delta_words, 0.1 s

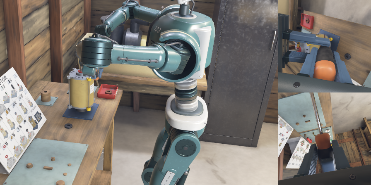R -144 615 1429, -7 71 -70, 99 0 -10, 29. L -146 601 1409, 8 75 66, -11 66 -74, 29. Base. Camera 921, 3 43 90, 100 -7 0

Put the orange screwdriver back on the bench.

R right 0 tipaway 0 close 29 L right 0 tipaway 0 close 28 B500500500
